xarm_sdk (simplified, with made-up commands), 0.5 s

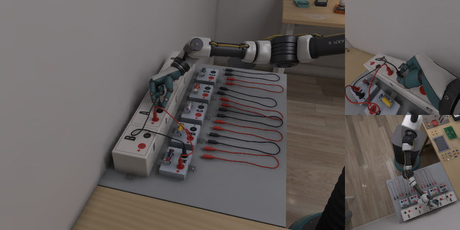R 554 -611 927, 45 60 -66, 83 -56 6, 2, tips 17 34 124, 17 58 126, 7 45 62, -10 43 56, -22 42 51. Base. Camera 981 147 1576, -42 -66 -63, -84 54 -2
arm.set_servo_cartesian([553.9, -611.3, 927.4, 174.4, -48.3, 60.2])
arm.set_gripper_position(20)
arm.move_thumb(16.6, 34.4, 124.3)
arm.move_index(16.8, 58.3, 125.8)
arm.move_middle(6.7, 45.2, 62.3)
arm.move_ring(-9.9, 42.8, 56.0)
arm.move_little(-21.8, 42.3, 50.5)
base.move(0.0, 0.0, 0.0)

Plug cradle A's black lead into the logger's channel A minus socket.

arm.set_servo_cartesian([556.4, -607.9, 947.3, 174.5, -48.3, 60.1])
arm.set_gripper_position(114)
arm.move_thumb(15.2, 27.6, 124.3)
arm.move_index(15.0, 66.3, 125.6)
arm.move_middle(6.3, 44.0, 70.0)
arm.move_ring(-9.8, 40.4, 63.6)
arm.move_little(-20.8, 39.1, 56.8)
base.move(0.0, 0.1, 0.0)
